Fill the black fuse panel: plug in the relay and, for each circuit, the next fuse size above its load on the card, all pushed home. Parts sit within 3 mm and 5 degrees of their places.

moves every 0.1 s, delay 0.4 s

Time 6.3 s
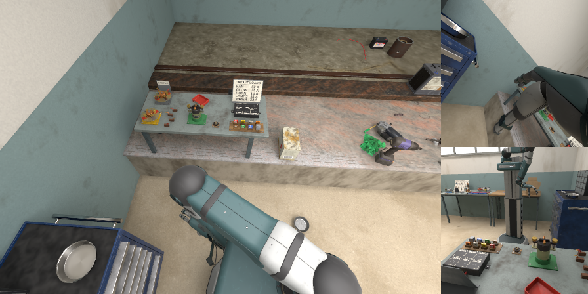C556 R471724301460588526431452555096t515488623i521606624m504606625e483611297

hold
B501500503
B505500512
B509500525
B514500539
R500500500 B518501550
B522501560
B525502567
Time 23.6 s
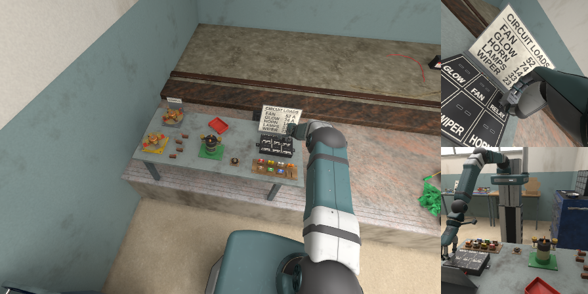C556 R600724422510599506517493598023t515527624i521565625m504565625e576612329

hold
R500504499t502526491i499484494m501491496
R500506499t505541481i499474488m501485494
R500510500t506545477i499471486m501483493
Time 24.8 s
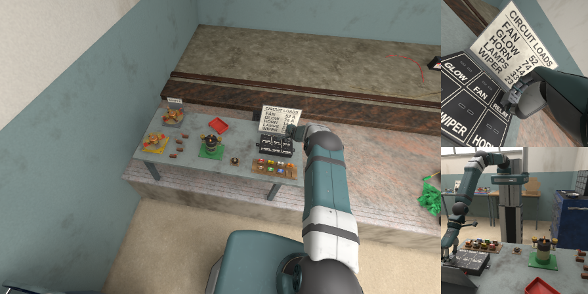C556 R600728423510599507517492598021t514528623i522563624m505564625e576617331

R499506499
R499501499
R499497499
R499496499
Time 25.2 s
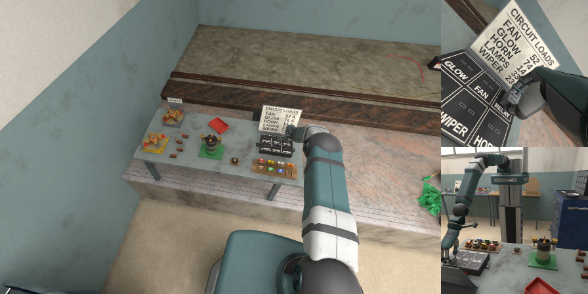C556 R600729424510599507517491598021t514527623i522562624m505563624e576618331

hold
hold
Rt504536485i498478491m500487495
Rt501513497i499492498m500495499
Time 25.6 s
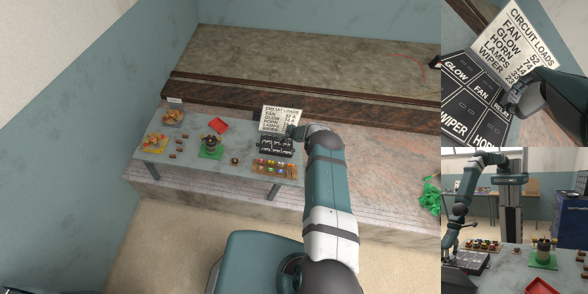C556 R600728421510599506517493598022t515527624i522563624m505564625e576615329

Rt500499500i500501500m500501500
Rt500497500i501503500m500503500
Rt500496499i501504499m500505499
Rt501495500i500506500m500505499
R500500500t501497501i499506501m499504500
Rt501500501i499502501m499502500
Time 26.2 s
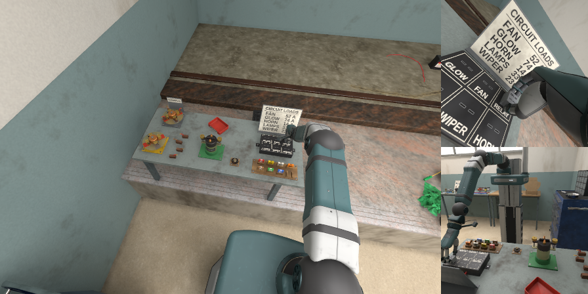C556 R600728421510599506517493598024t514526624i521564625m505565626e576615329

R500500500
R500494500
R500488498
R500482490
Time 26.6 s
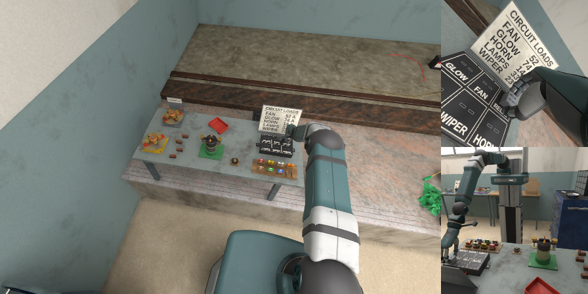C556 R600727421510599506517493598035t515521624i522571625m505571625e576615329

R499479478
R498488462500501500500
R497499450500502500500
R497507444500502500500
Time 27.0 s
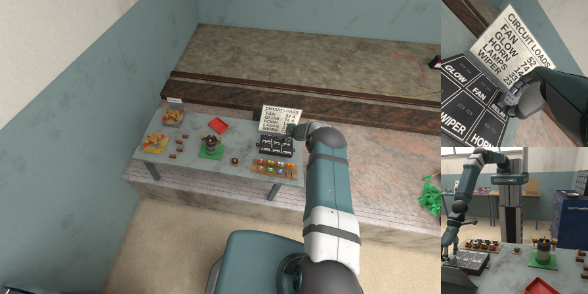C556 R600724421510599506517493598034t515522624i521571625m504571625e576612329

R497508444500502500500
R497511446500502500500
R497514452500502500500
R498521468
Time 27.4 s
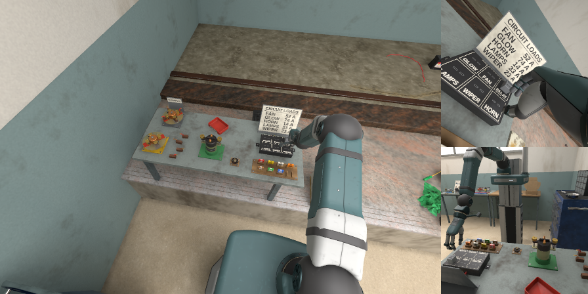C556 R599720404511599506519492598034t515522624i521570625m504571625e577597327

R500526484499500500500
R501523495
R501515499
R500507500500500500500
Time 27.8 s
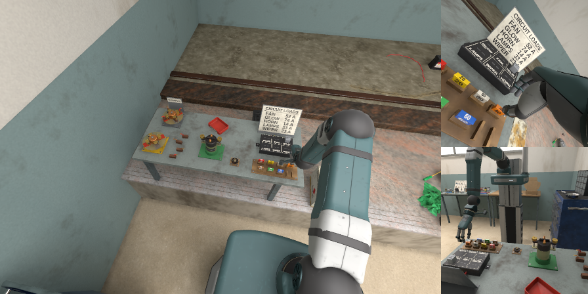C556 R597725383511599507522491597034t515522624i521570625m504571625e579591325

hold
R500500500
hold
Rt500506500i500495500m500496500
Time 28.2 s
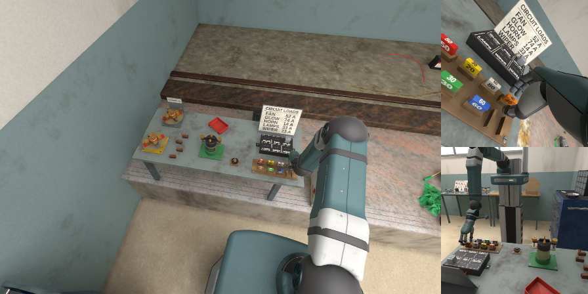C556 R597733381512599506522492597034t515522624i521570625m504571625e580598326

hold
Ri500495500m500496500
Rt500505500i500495500m500496500
Rt500504500i500495500m500496500
Rt500504500i500495500m500496500
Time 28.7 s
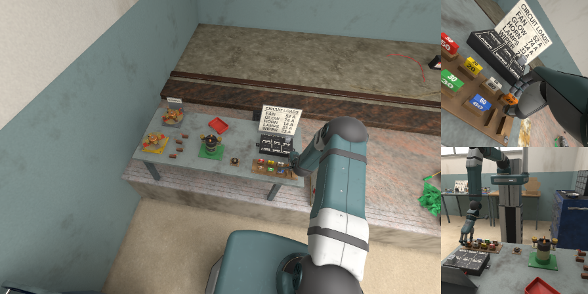C556 R597734381512599506522492597029t515525624i521568625m504569625e581599326

Rt500504500i500495500m500496500
Rt500504500i500495500m500496500
Rt500504500m500496500
Rt500504500m500496500
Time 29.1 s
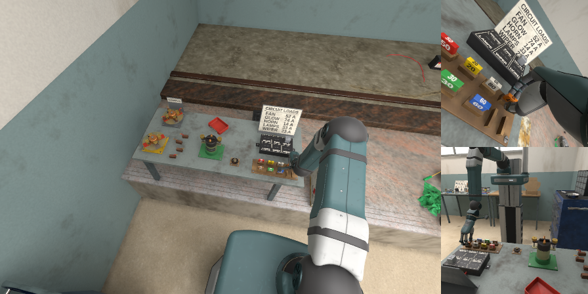C556 R597734381512599506522492597019t515530624i521563625m504565625e581599326

Rt500501500m500501500
Rt500506498i500495498m500499499
Rt501512496i499491497m500497499
Rt501515494i499489496m500495498
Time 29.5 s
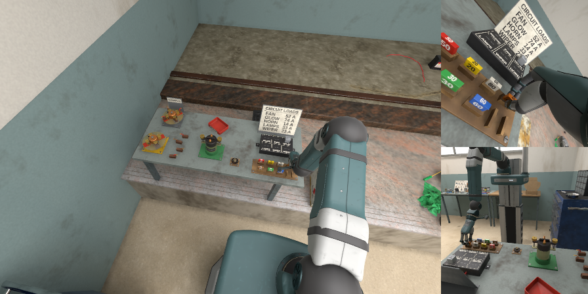C556 R597734381512599506522492597008t516535624i521557625m504560625e581599326

R500499500
R500496500
R500492500
R500484500t502513496
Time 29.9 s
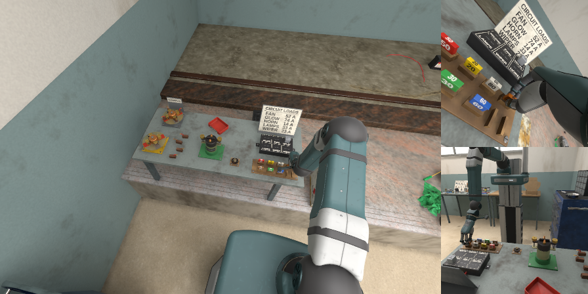C556 R597734381512599506522492597004t515538624i521555625m504558625e581599326

R500476501
R497468504500501502500
R491465510501502503500
R480473522501500504500
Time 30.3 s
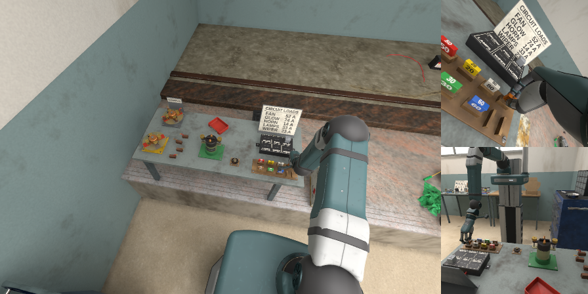C556 R597731381512599506522492597004t515538623i521555625m504558624e580597326

R470484533500498504500
R465494540500497505500
R463498542500497505500
R463500541501497504500
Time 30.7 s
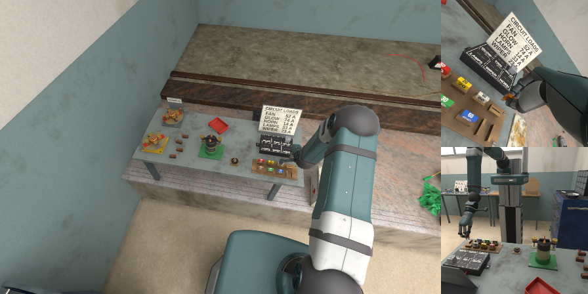C556 R596720383509599507524491597004t515538624i521555625m504558624e578586324

R465501539501497504500
R471510531501498504500
R480517521
R490518510
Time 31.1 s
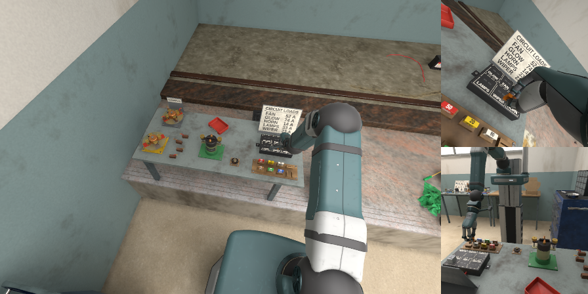C556 R580716400502600507520493598004t515538624i521555625m504558624e570587326

R496514503500500501500
R499508500
R500504500
R501501500501500500500
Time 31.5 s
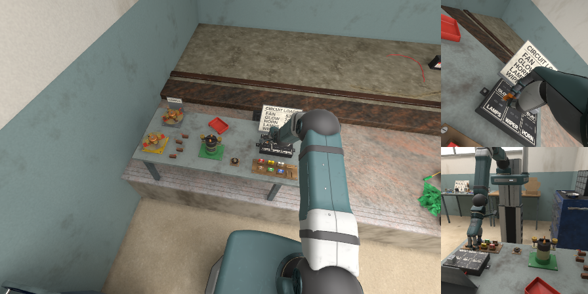C556 R570721412497600508518493598004t515538624i521555625m504558624e564596330

hold
R500500500
hold
R500500500
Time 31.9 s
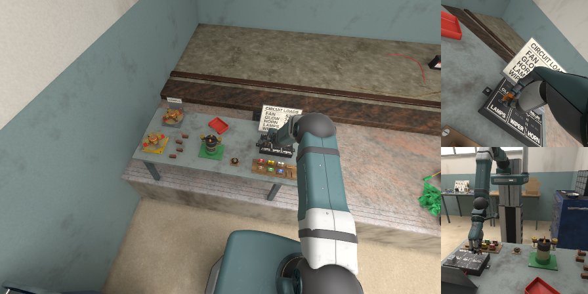C556 R569724412497600507518493598004t515538624i521555625m504558624e563600331

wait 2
R501500500500502502500
R501501500500505504500
R502501500500506505500
R502501499501506505500
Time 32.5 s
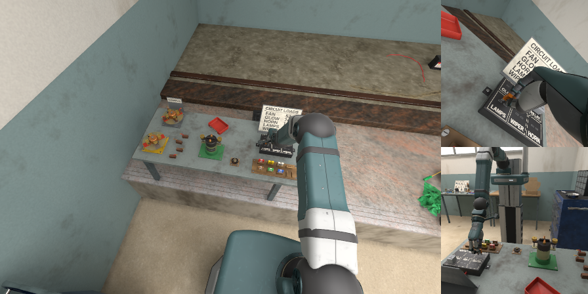C556 R570724412497600508518493598004t515538624i521555625m504558624e563600331

R502501499501506504500
R502502499500505504500
R501504500500503503500
R500506500
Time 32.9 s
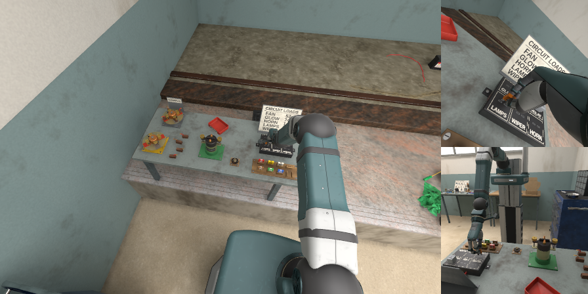C556 R570724412493599508524494597004t515538624i521555625m504558624e564600331

R498505500
R496503501
R496502501
R496502500500500501500
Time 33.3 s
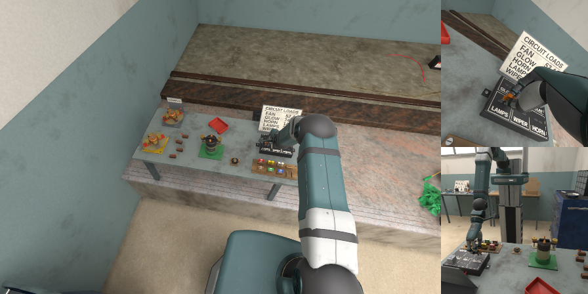C556 R570725412488599509531495595004t515538624i521555625m504558624e564601331

R497502500
hold
hold
hold
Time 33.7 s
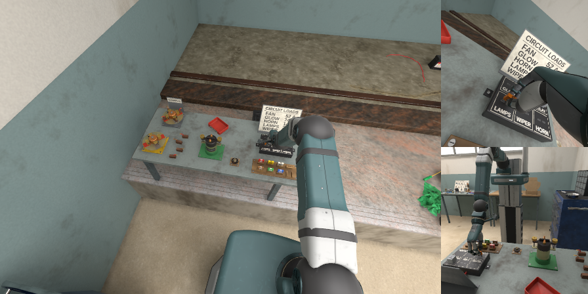C556 R569726412488599510531495595003t515538624i521555625m504558624e564603331

R500502500t504522491i499484493m500493497
R500505500t506532483i498476488m501489495
R499508500t506533483
R498511500t506533483i497476488m501488495
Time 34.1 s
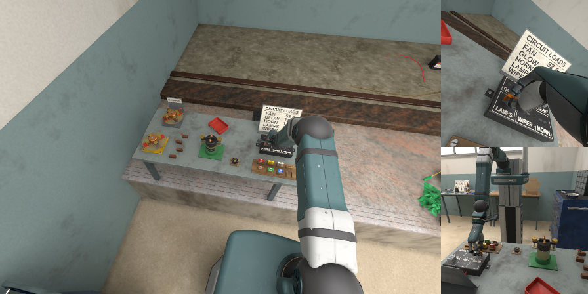C556 R569727412487599510531495595004t515538624i521555625m504558624e563603331

R498513500
R499515500t506533482i498476487
R499517500
R499516499
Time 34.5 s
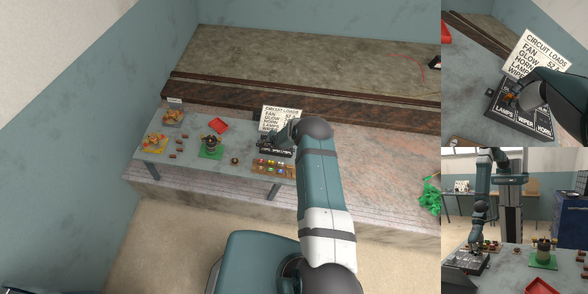C556 R569728412487599510531495595002t515539623i522555625m505557624e563604332

hold
hold
R500510499
R500505499
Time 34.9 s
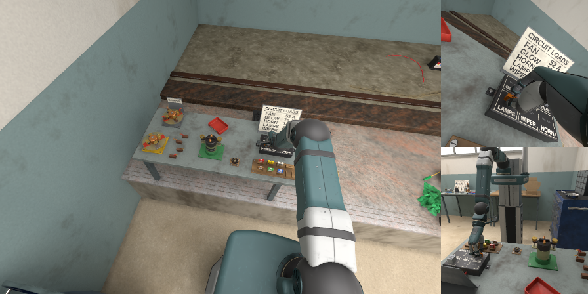C556 R569730413487599510531494595002t515539624i521554625m505556624e563607332

R500500499499500500500
R500497499
R500497499
hold
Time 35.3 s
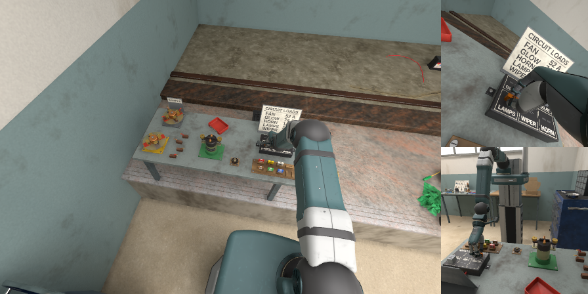C556 R569730414487599511531493595002t514539623i521554625m506556624e564607333

R500497500
hold
Rt504526488i499482492m499492496
Rt501509497i500494498m500497499
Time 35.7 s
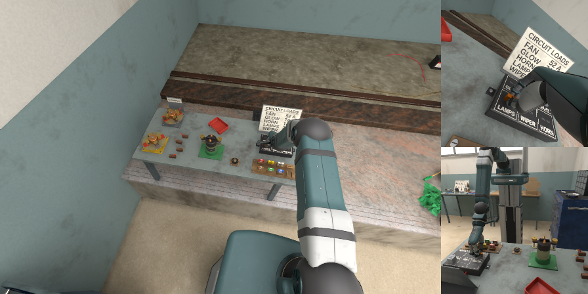C556 R569729412487599510531495595002t514539623i521554625m506557624e563605331

Rt500499500i500501500m500501500
Rt500497500i499503500m501503500
Rt500496500i499505500m501505500
Rt501494500i500507500m500506500
Rm499503500
hold
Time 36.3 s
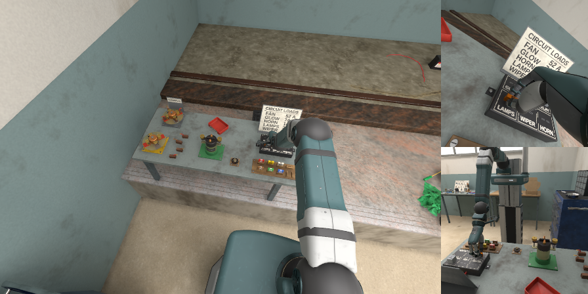C556 R569729412487599510531495595005t514537624i521555625m505558625e563605331

R500500499
R500495499
R501489499
R502480496500499499500t500500501
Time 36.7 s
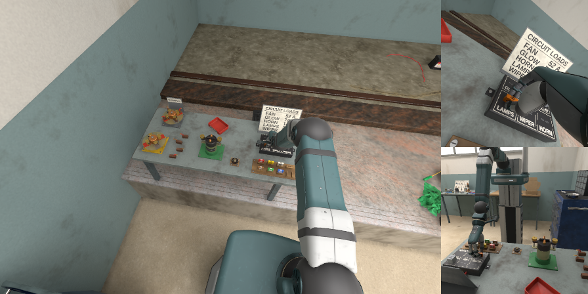C556 R569729412487599510531494595016t515532624i521562625m505563625e563605331

R505476490500498498500m499500501
R513483476500498496500
R520496463499497494500
R524505456499497493500
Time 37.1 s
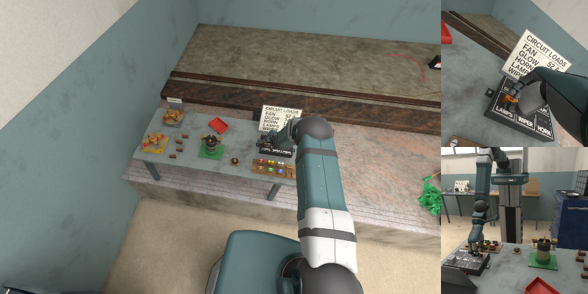C556 R569726412487599510531494595018t515530624i521563625m505563625e563602331

R524508455499497493500
R522513459499497493500
R519518465498497493500
R513523478
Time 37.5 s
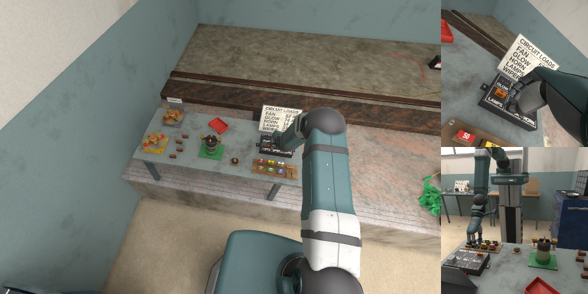C556 R574720403493599510528493596018t515530625i521563625m504563626e566592329

R506524490499499498500
R502519498
R501512500
R501506500
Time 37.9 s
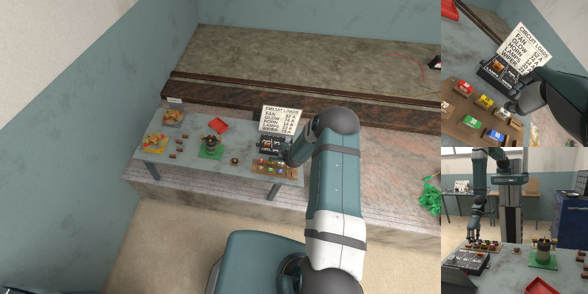C556 R583725386503600508523491597018t515530625i521563625m504563626e572591327

hold
hold
hold
Rt500506500i500495500m500494500
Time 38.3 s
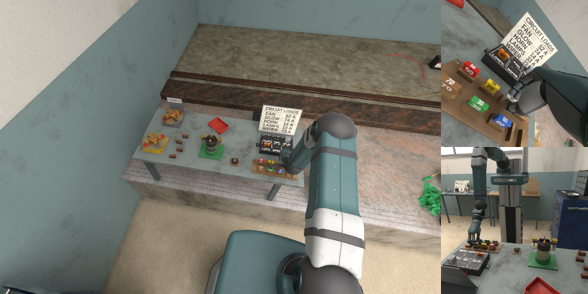C556 R585733383505600507522492597018t515530625i521563625m504563626e574598328

hold
Rt500506500i500495500m500494500
Rt500503499i500498499m500498499
Rt501508497i500495498m500497498
Rt501513495i500492497m501495497
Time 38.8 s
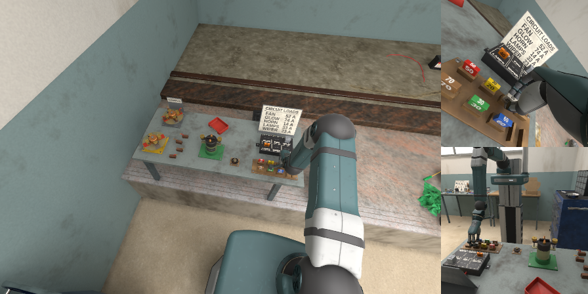C556 R585733383505600507522492597013t515533625i521561625m504560626e574598328

R500498500t501515495i499491497m501494498
R500494500
R500487500
R500478500
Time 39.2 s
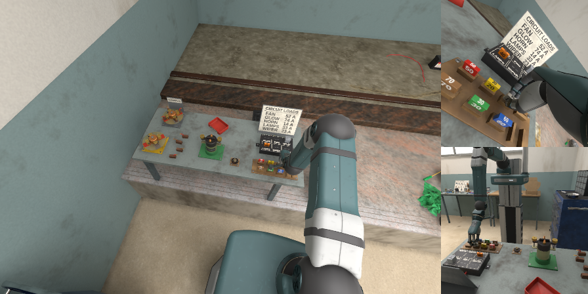C556 R585733383505600507522492597006t515537624i521557625m504557625e574598328

R499470504
R497464511500500501500
R493468524500500502500t501512496i500493498m500496498
R488480540500499502500t501511496
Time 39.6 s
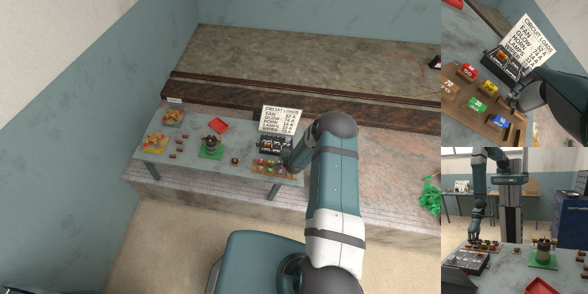C556 R585730383505600508522492597003t515539624i520556625m505556625e574596328

R485492551500497502500
R484498555500497502500t501510497i500494498
R484499555500498502500t501509497m500497499
R483499554500498502500t500508497
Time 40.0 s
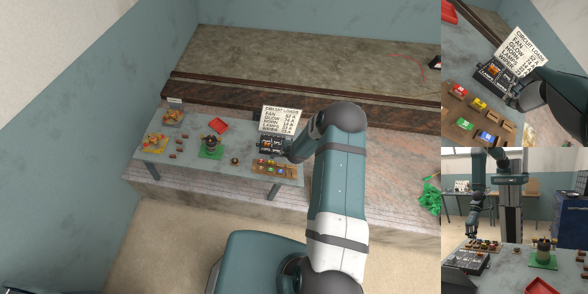C556 R583717391503600508522492597003t515538624i521557625m504556625e571585325

R485505548501499502500i500495498
R489514536501499501500t500507497
R493519522
R497518509t501510497i499494498m500496498
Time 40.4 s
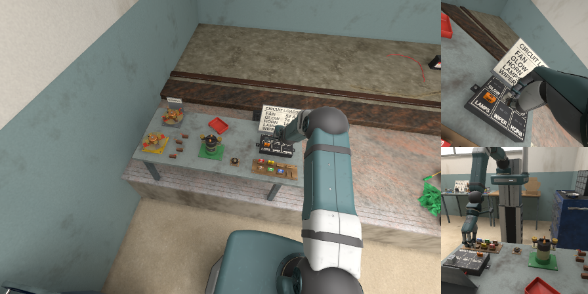C556 R576716413499600507519493598004t516538624i521556625m504556625e567592329

R499512502t501514496i499493498
R500507500t501514495i499492497m500496498
Rt501514495m500495498
Rt501512496m500496498
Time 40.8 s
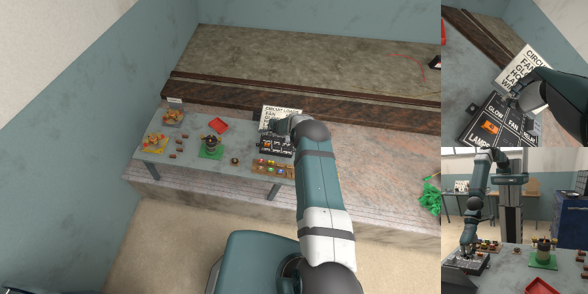C556 R572720426498600507517494598004t515537624i521556625m504556625e564607331

Rt501510496i500493497
Rt501510497i500494498
Rt501510497m500497499
Rt501511497
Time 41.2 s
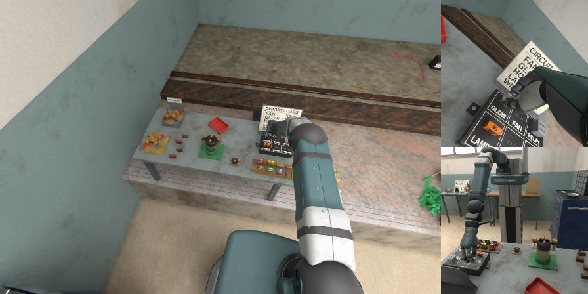C556 R572724427498600508517493598003t515538624i521556625m504556625e563611332

Ri499493497
R500501499501501501500t501509497i499494498
R501504498504502501500t500507497i500495498
R501505498t500506498i500496499m501498499
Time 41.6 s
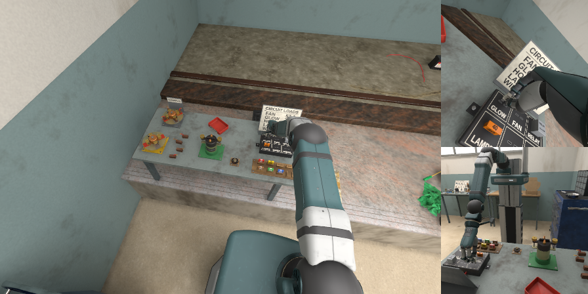C556 R572724426498600508517493598004t515538624i521556625m504556625e563611332

R501506499502500500500t500505499
R500505500501500500500t500508498
R498505500t501509497i499495498m500497499
R497503501t500507498
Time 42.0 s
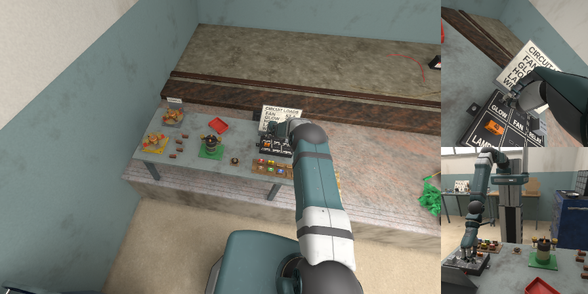C556 R572725426497599511519490598004t515538624i521556625m504556625e564611332

Rt500506498i500497498m500498499
Rt501505498i500497499
hold
Rt501508498i500495499m500497499
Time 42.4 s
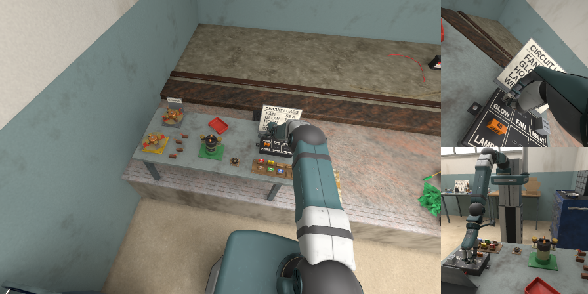C556 R571727426497599512519489598004t515538624i521556625m504556625e564613332

R500501500t502517494i499489496m500494498
R501503500t504529486i499481491m500490495
R500506500t505535482i499477488m501488494
R499510500
R499512500t506534482i501477488m501488494
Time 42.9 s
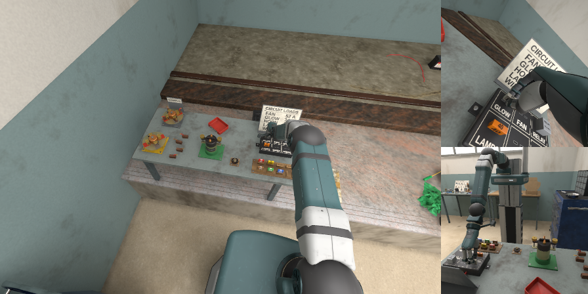C556 R571727426497599512519489598004t515538624i521556625m504556625e563613332

R500514499
R500515500
R499516499t505535481i498479489m500488494
R499517499
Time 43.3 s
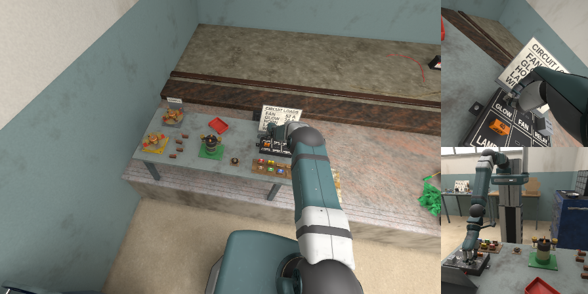C556 R571728427497599512519488598002t514539624i519555625m505556625e563615332

R499517500
R499514500
R500508499
R500503499
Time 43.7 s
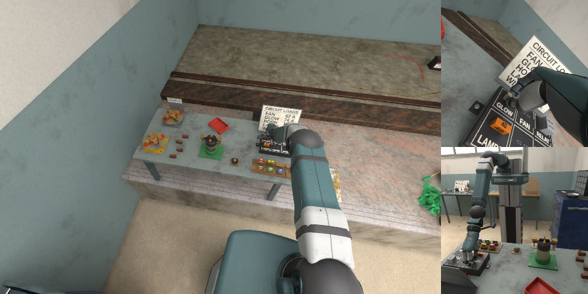C556 R572730428497599513519488597001t515539624i522555624m505555625e564617333

R500499499
R500498500
R500498500
hold
hold
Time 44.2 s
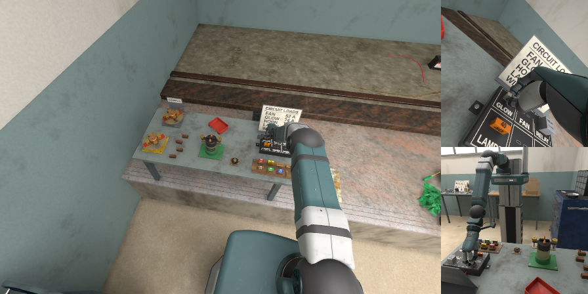C556 R572729427497599512519488597001t516539624i522555624m504556625e564616332

Rt502519492i498489495m500493497
Rt500501500i500499500m500499500
Rt500498500i500502500m500502500
Rt500496500i501504500m500504500
Rt500493500i500507500m500507500
Rt500493500i499507500m500506500
Rt500496500i499503500
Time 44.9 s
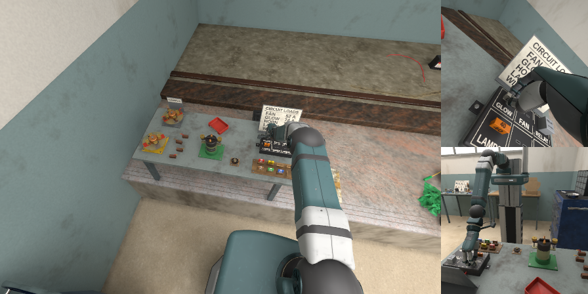C556 R572729426497599512519489598003t516538624i522556625m504556626e564615332

Rm500501499
R500497500
R500491499
R500483495
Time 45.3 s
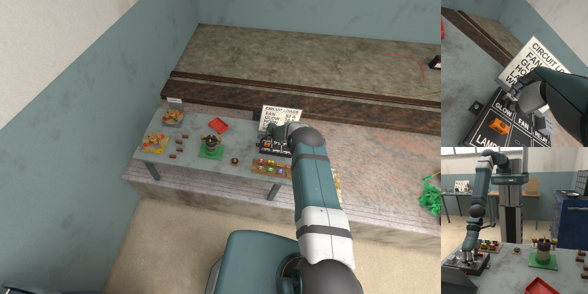C556 R572729426497599512519489598014t515533624i522561625m504562626e564615332

R500476487499499499500m500500501
R500479473499498498500
R500491457499498498500
R499503446498498497500
